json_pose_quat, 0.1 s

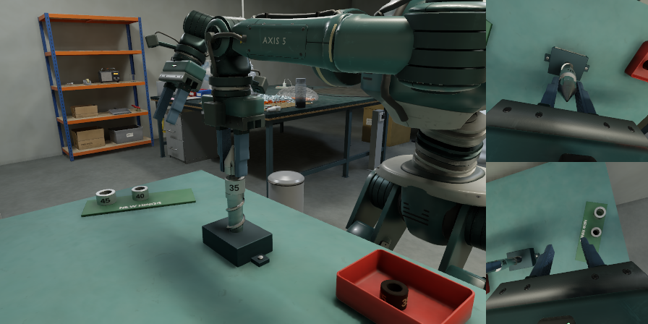R 488 -300 218, 49 5 -87, 11 -99 0, 52. L 454 -69 156, 1 0 -100, -15 99 0, 31. Base. Camera 733 431 333, -49 -82 -28, -85 52 -3
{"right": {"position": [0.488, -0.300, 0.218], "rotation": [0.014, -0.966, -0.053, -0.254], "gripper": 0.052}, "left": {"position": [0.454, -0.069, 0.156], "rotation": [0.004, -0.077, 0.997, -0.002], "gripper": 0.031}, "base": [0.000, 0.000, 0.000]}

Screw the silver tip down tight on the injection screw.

{"left": {"position": [0.453, -0.068, 0.156], "rotation": [0.001, 0.158, 0.987, 0.003], "gripper": 0.001}}
